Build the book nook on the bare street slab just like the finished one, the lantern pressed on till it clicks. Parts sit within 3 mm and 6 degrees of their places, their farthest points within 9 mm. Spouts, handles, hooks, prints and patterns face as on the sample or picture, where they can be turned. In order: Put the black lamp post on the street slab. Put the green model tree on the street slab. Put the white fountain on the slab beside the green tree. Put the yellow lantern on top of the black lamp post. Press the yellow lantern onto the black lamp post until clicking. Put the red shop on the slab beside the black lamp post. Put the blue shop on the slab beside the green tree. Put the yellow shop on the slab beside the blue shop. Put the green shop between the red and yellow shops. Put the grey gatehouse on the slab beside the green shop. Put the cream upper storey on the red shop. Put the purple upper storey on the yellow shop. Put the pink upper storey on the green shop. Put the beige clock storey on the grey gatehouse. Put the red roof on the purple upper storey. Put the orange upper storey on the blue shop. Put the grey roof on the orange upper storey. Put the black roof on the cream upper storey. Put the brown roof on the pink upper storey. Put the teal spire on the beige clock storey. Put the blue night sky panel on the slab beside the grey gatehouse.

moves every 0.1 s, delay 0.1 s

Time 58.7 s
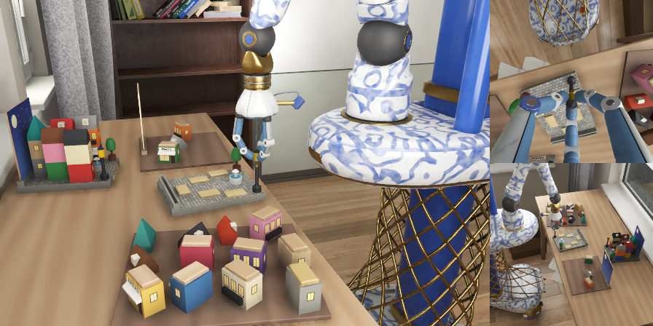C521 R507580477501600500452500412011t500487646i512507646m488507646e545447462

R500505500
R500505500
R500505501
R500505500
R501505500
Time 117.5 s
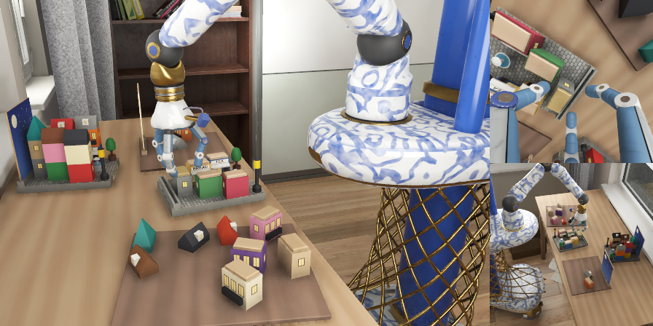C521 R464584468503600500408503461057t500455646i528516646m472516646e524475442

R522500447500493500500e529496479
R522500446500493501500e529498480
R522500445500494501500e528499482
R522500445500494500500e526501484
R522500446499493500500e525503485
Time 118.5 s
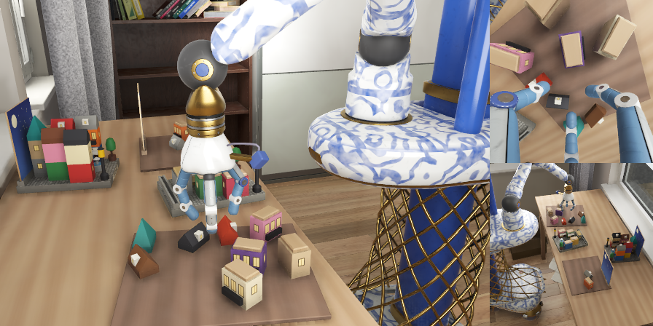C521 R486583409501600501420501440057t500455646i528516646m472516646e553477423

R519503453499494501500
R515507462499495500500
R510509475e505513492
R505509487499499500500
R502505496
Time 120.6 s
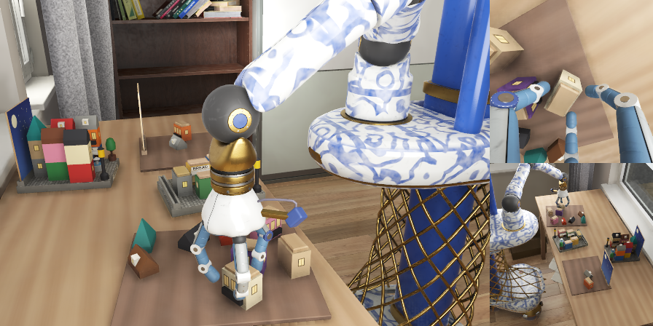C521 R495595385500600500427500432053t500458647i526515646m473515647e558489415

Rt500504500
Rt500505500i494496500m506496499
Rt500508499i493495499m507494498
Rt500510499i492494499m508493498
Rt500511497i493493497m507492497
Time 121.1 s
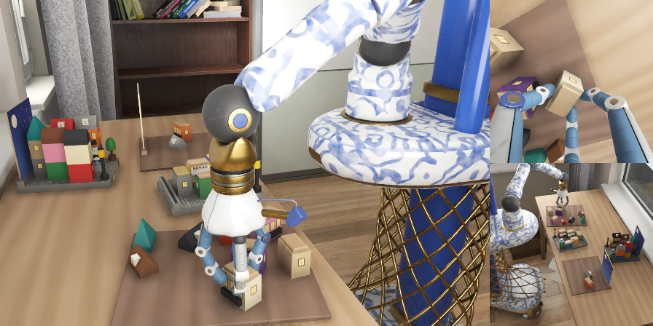C521 R495595385500600500427500432034t500464647i517511647m484511647e558489415

Rt500513496i495492496m505492496
Rt500514495i497491495m503491496
hold
hold
R500495500
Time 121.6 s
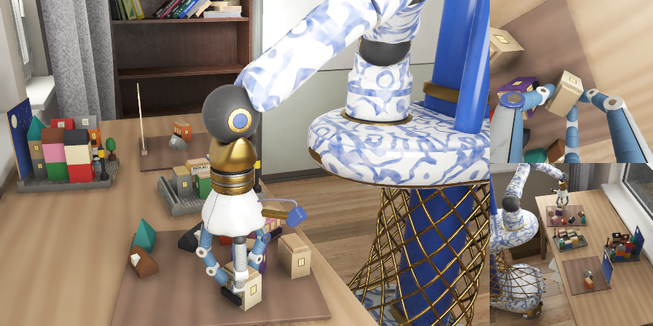C521 R495595385500600500427500432031t500465647i514510646m485510647e558489415

R500487500
R500473501
R500461503500501500500e509481507
R500460510501506500500
R499467520501512500500
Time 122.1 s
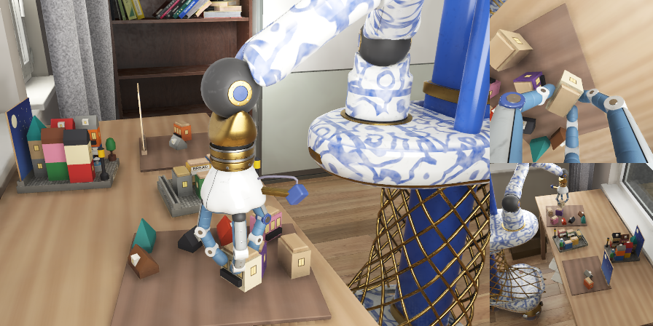C521 R495584385500600499426500433031t500465647i514510646m485510646e560483418

R498480535500521500500
R498491548500529500500
R498497555501533500500e505487508
R498500557501535499500e503490506
R498500559501536500500e500491507
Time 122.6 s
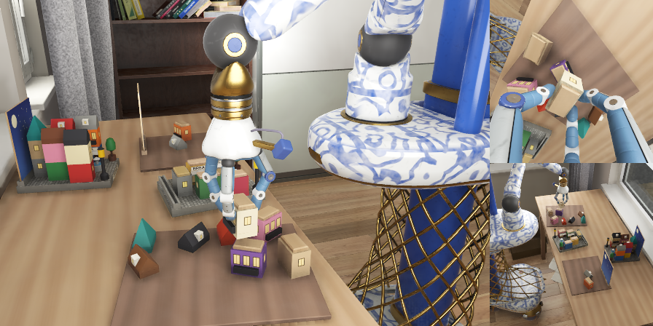C521 R495574406500600499405500469031t500465647i514510646m485510646e564472424

R497500560501537500500e497492507
R497500558501536500500e494495506
R498500558501536500500e491496505
R498500559501536500500e487497505
R497500559501536500500e483499504
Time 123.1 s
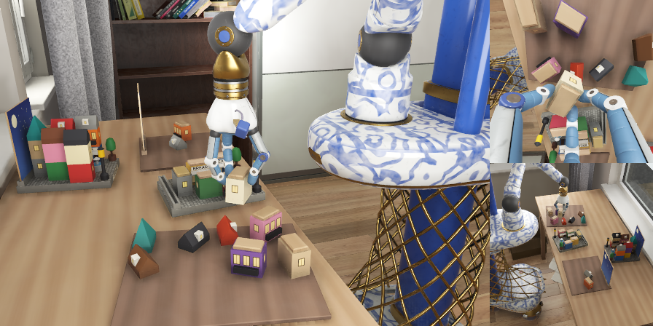C521 R494574434500600499405500530031t500465647i514510646m485510646e562467428

R497500557501535499500e480502504
R498500557501535499500e477504505
R498499550501531500500e478504505
R498500542501526500500e479504505
R498502528501517500500e484505503
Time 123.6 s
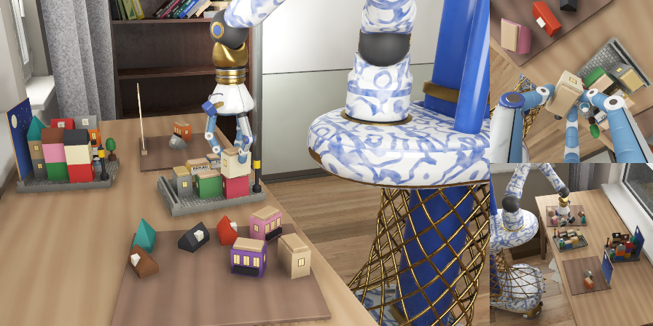C521 R493574468500600499448501586031t500465647i514510646m485510646e551467431

R499503514501508500500
R500502505
hold
R500500499500500500500
hold
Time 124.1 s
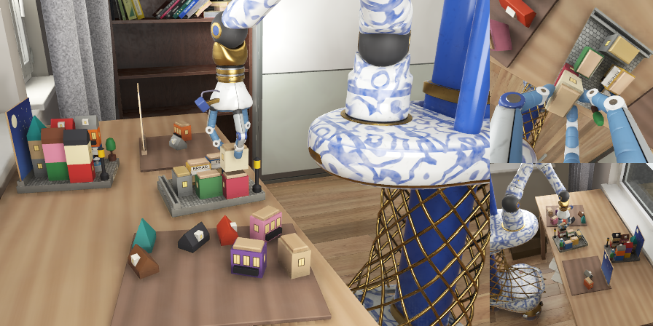C521 R493576476500600500464500593031t500465647i514510646m485510646e546469432

R500500500
R500502500500500499500
R500504499500500498500
R500505499
R500505500500501499500
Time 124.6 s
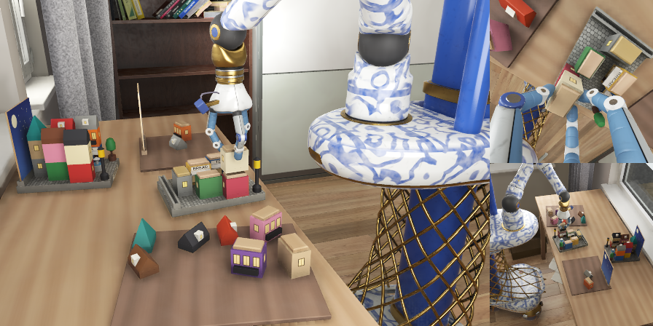C521 R493577476502600500464501593031t500465647i514510646m485510646e545470432

R500505500
R500505500
R500505500
R500504500
R500505500
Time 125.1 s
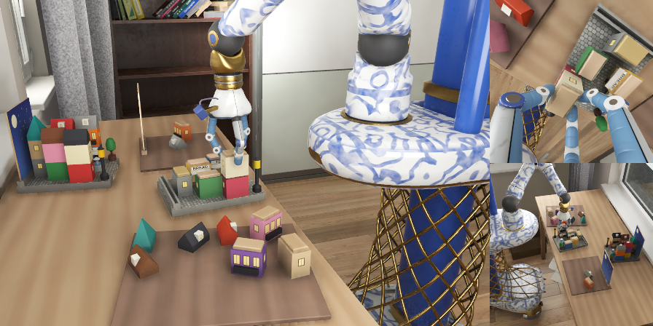C521 R493579476503600500465501593031t500465647i514510646m485510646e543471431

R500505500
R500504500
Rt500503500i505499502m497499501
Rt500504500i507499503m495499501
Rt500506499i509499503m493498501
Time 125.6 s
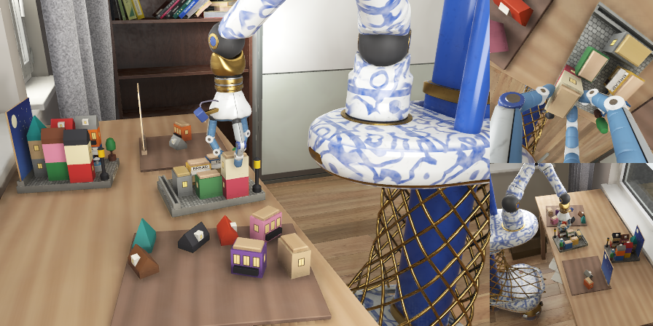C521 R493580476503600500464501593031t500464647i514510646m485510646e542472432

Rt500493500i513505501m488505500
Rt500484499i509504498m491504498
Rt500478498i508506497m492505497
Rt500492499i504504498m494504499
Rt500504500i501502500m498502501
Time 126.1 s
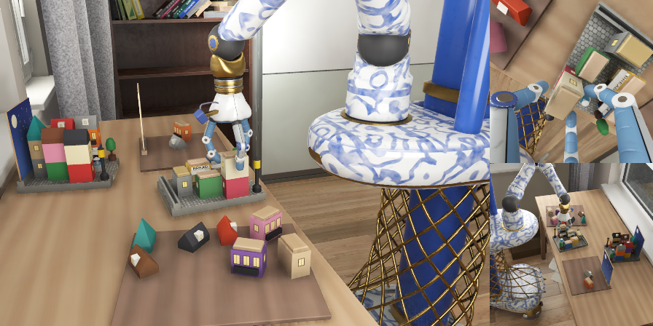C521 R493581476503600500464501593058t500450646i528515647m474515645e542472431

Rt500509501i499500501
Rm501499501
Ri499499500
hold
hold
R500494500
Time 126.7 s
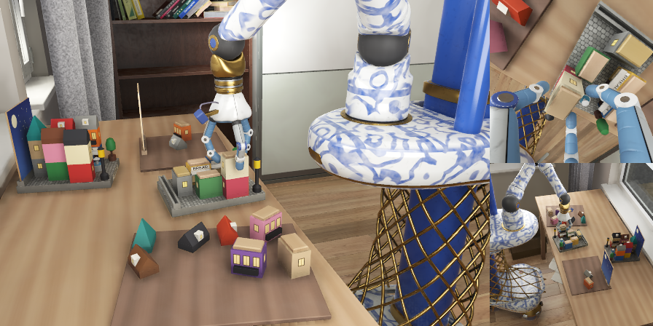C521 R493581476503600500464501593057t500455647i528517647m472516646e542472431

R500487500500499500500
R500480498500498500500e512492500
R500476495500496500500
R502483488500488500500
R502493480500480500500
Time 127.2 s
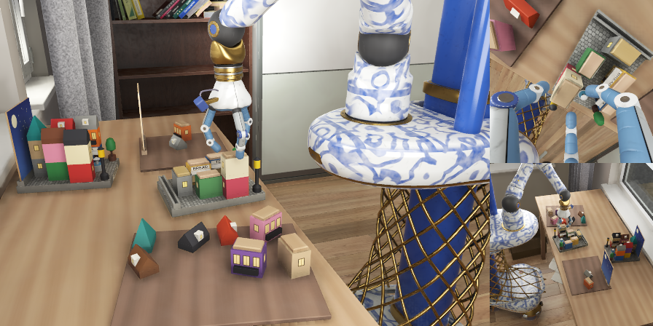C521 R493573475503600500461501592057t500455647i528516647m472516646e547468432

R503498472500473500500
R504499467500468500500e519494498
R504500465500466500500e519495498
R504500465500466501500e516494500
R504500465499466500500e514494501
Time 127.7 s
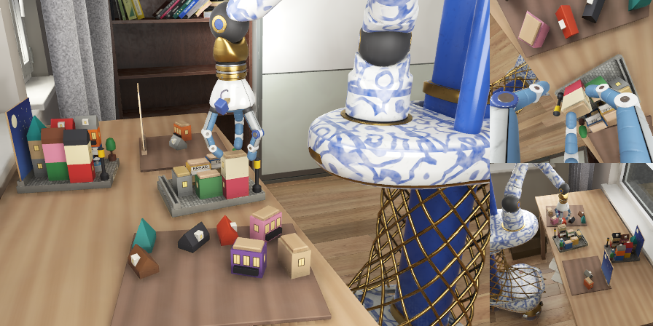C521 R495571460502600502421500561057t500455647i528516647m472516646e557464432

R504500465499466500500e511495502
R504500464499465500500e510495503
R504499465499465500500e508495502
R504499465499466500500e506497502
R503500465499466500500e504498501
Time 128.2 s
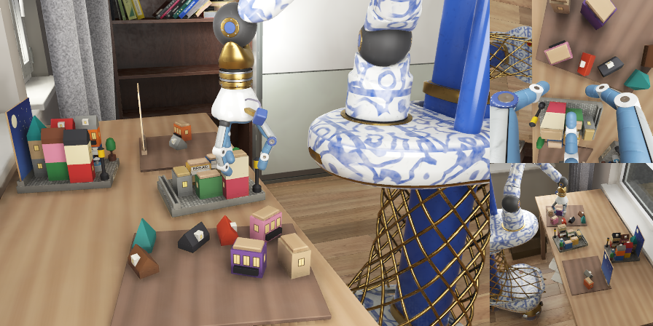C521 R496571442500600502400500506057t500455647i528516647m472516646e563462432

R503500465499466500500e502499501
R504500465499466500500e501500500
R504502465499466500500e499502498
R504506464499466500500e496505496
R503515465499466499500e492510492
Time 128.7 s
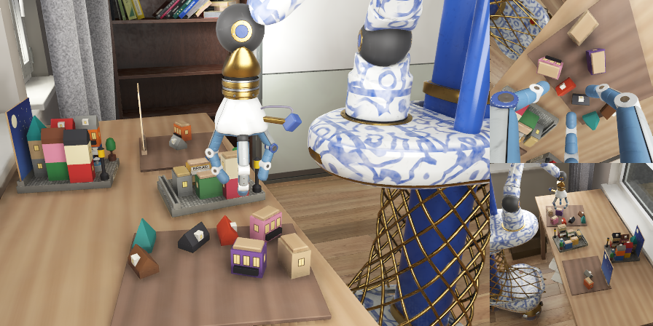C521 R498572421499600501421500439057t500455647i528516647m472516646e564462432

R503524465499466499500e489516488
R503530469499471500500
R503530476499476500500
R501521485499484500500
R501511492499492500500
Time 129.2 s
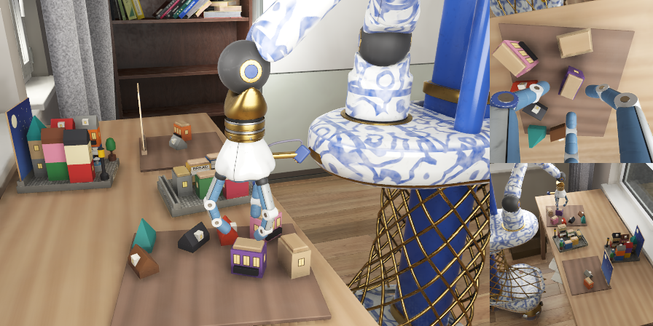C521 R500584403500600501468501405057t500455647i528516647m472516646e559471425

R501504497
R500501500
hold
hold
R500504500
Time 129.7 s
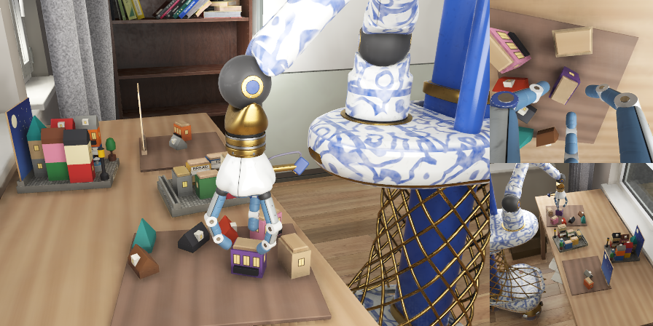C521 R500588401500600500474500403057t500455647i528516647m472516646e558472425

R500508501
R500512501
R501514501
R500512500
R500507500
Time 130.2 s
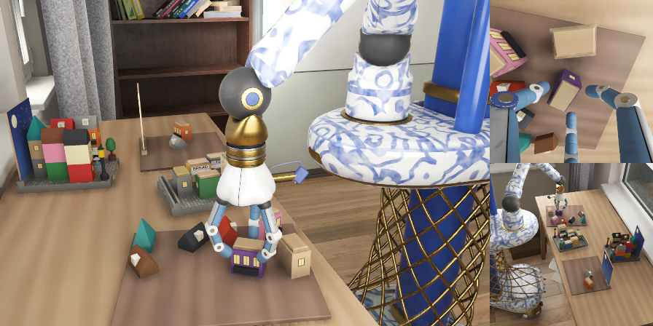C521 R500593401500600500474500403057t500455647i528516647m472516646e556475423

R500504500
hold
hold
hold
Rt500511500i489494500m511494500
hold
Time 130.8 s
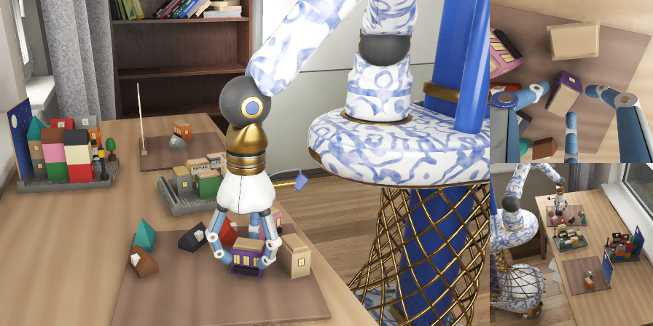C521 R500595401500600500474500403057t500455647i528516647m472516646e555476423

Ri490494500m510495500
Rt500505500
Rt500506499i495496499m506496499
Rt500509498i494495499m506494499
Rt500510497i494493498m506493498
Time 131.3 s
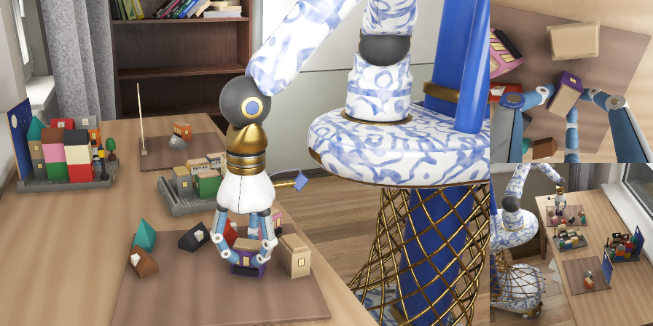C521 R500595401500600500474500403035t500464647i518511647m483511647e555476423

Rt500512496i494492497m505492497
Rt500513496i496491496m504491497
Rt500514495i497491495m503491496
hold
hold
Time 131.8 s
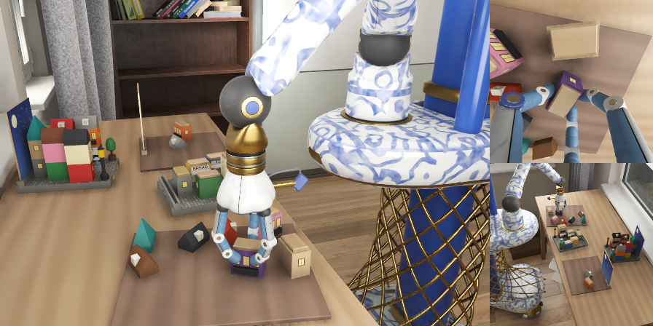C521 R500595401500600500474500403032t500465647i516510647m484510647e555476423

R500493501
R499485503
R496471512500498500500e507483510
R492459522500495500500
R488453537500492500500
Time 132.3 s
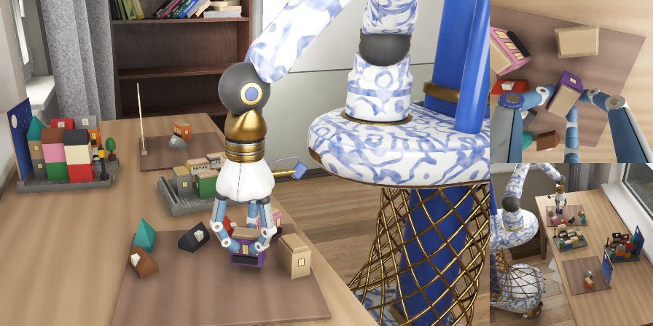C521 R500590402500600500475500403032t500465646i516510646m484510646e557472425

R484453551501489500500
R482458557501488500500
R481466558501488500500e493475534
R480480559501488500500e489483528
R480492560501488500500e483490524
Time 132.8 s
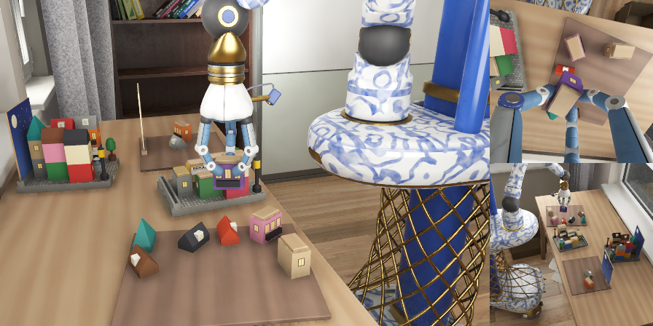C521 R491565430499600499494499400032t500465646i516510646m484510646e555454444

R480498561501488499500e480494523
R481500559501488499500e479496522
R481500558500488500500e479498521
R482501558500487501500e478499521
R482506558501488501500e475503520
